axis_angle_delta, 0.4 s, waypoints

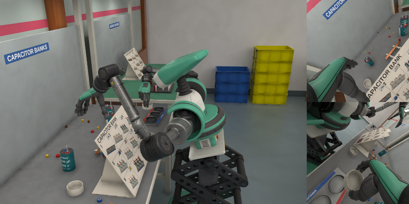R 381 -254 139, 3 1 -100, -6 100 0, 62, tips 17 8 125, 24 85 125, 6 85 125, -10 43 56, -22 41 51. L 447 418 344, 0 -1 -100, -96 29 -1, 96, tips 15 12 123, 21 -106 124, 4 -106 125, -13 -107 122, -28 -104 102. Base. Camera -2 1380 784, 19 -91 -36, -98 -19 -3

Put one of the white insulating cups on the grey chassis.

right position: -2.1 -0.6 -6.4; rotation: 0.03 0.12 0.99 7.1; gripper: 4.7; thumb: 0.1 2.4 -0.3; index: -0.1 -1.4 -0.1; middle: 0.0 -1.2 -0.2; ring: 0.0 0.0 0.0; little: 0.0 0.0 0.0
left position: 0.0 0.0 0.0
base: 0.0 0.0 0.0
